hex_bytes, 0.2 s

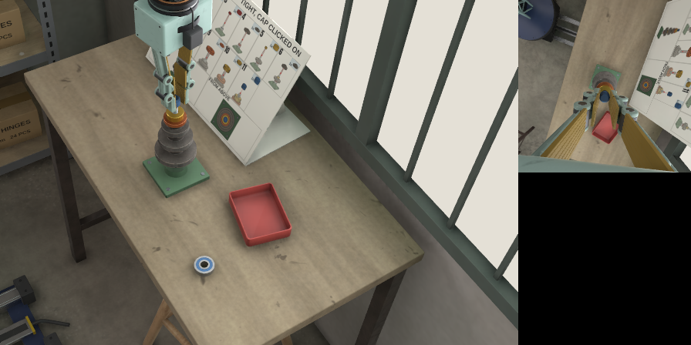R -84 1134 1095, 0 100 0, 70 0 71, 21. Camera 1379, 6 78 62, 100 -7 0

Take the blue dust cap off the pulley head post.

8017FD7ED800800800FEB
